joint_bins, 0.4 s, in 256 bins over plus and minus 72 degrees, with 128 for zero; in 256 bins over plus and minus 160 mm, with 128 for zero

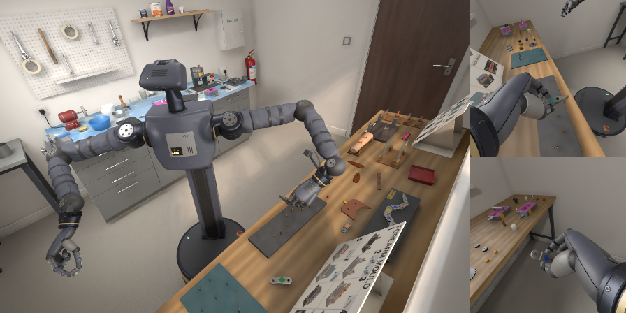R joints 50 79 -65 119 31 -44 119, 560 -330 143, 45 51 -73, 75 -66 0, 6, tips 15 33 124, 16 63 125, 6 45 63, -10 42 56, -22 41 51. L joints 55 100 -73 95 143 -73 -56, 329 442 139, -36 -35 -87, -69 72 -1, 3, tips 16 -35 124, 16 -61 125, 7 -45 63, -10 -43 56, -22 -42 51. Torso joints 730. Base. Camera 985 261 824, -83 -3 -56, 2 100 -9

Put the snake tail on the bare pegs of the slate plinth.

128 128 128 128 128 128 128 0 128 128 128 128 128 128 128 128 128 128 128 128 128 128 128 125 136 119 133 118 120 80 0 128 128 128 128 128 128 128 128 128 128 128 128 128 128 128 128 128 128 128
